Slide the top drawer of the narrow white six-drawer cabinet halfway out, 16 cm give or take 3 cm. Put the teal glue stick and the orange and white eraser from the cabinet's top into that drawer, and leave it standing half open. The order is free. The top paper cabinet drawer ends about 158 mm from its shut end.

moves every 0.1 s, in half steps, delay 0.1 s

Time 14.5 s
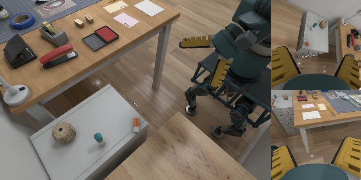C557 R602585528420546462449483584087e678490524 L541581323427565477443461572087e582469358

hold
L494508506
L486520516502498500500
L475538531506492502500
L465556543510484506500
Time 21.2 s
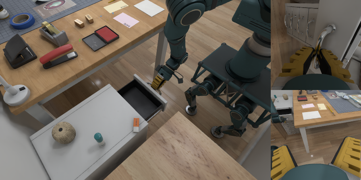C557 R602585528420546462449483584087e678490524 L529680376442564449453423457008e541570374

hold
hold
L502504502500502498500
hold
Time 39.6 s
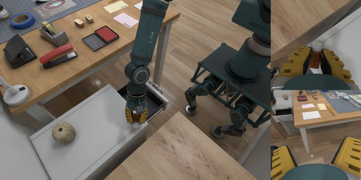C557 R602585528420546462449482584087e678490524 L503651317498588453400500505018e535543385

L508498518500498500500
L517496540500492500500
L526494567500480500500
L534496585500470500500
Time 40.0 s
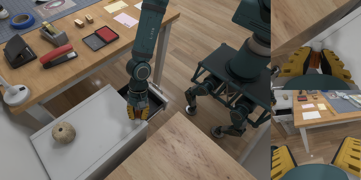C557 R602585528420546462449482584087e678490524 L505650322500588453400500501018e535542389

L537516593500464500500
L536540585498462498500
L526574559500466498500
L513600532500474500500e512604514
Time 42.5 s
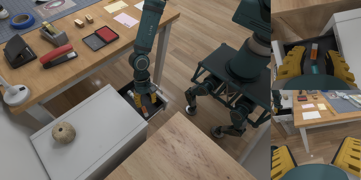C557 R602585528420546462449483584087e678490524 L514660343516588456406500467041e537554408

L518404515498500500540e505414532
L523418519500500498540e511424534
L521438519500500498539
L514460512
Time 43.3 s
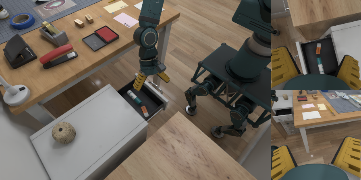C557 R602585528420546462449483584087e678490524 L519638348516588455406500467087e539530416

hold
hold
hold
hold
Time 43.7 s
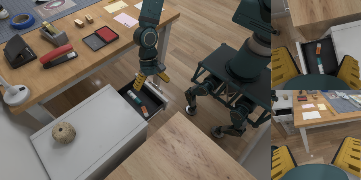C557 R602585528420546462449483584087e678490524 L519638348516588455406500467087e539530416

hold
hold
hold
hold
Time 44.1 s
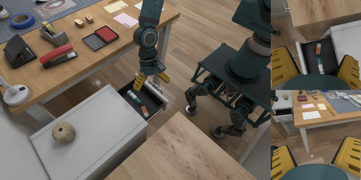C557 R602585528420546462449483584087e678490524 L519638348516588455406500467087e539530416

done
